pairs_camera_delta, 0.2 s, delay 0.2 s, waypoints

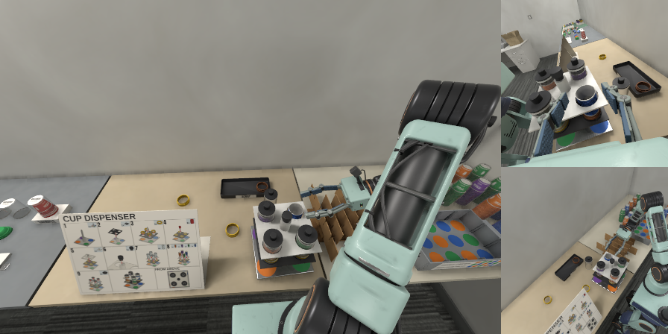R 202 128 668, -90 30 31, 1 -70 71, 76. Base. Camera 773, 0 -72 -69

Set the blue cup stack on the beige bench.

position x=-29 y=+15 z=+13 rotation rx=-0.2 ry=-0.3 rz=-0.3 | base forward=+0 left=+0 turn_left=+0.0
